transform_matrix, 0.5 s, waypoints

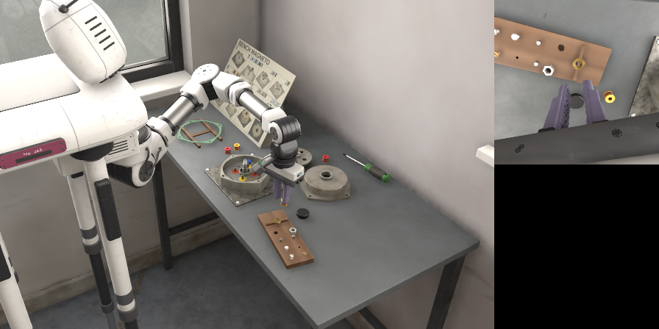R 588 -235 112, 0 1 -100, -28 96 1, 19. Base. Camera -118 -1211 1065, 42 70 -57, 85 -52 0
matrix: -0.961 -0.278 -0.001 0.588 -0.278 0.961 0.007 -0.235 -0.001 0.007 -1.000 0.112; gripper: 0.019
base: 0.000 0.000 0.000

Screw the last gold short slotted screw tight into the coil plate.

matrix: -0.633 -0.774 0.004 0.573 -0.774 0.633 -0.003 -0.339 -0.001 -0.005 -1.000 0.111
